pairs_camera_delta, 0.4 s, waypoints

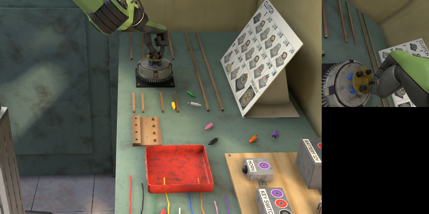R -5 -191 1649, 25 92 31, 71 -39 59, 1, tips 16 34 124, 16 57 125, 7 44 66, -10 42 58. Base. Camera 814, 3 -85 -53

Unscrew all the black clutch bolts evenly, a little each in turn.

position x=-1 y=+3 z=+0 rotation rx=-3.0 ry=-34.0 rz=-32.2 grip=-1 thumb thumb_x=+1 thumb_y=+13 thumb_z=-4 index index_x=+2 index_y=-13 index_z=-5 middle middle_x=+0 middle_y=+0 middle_z=-1 ring ring_x=+0 ring_y=+0 ring_z=+0 | base forward=+0 left=+0 turn_left=+0.0
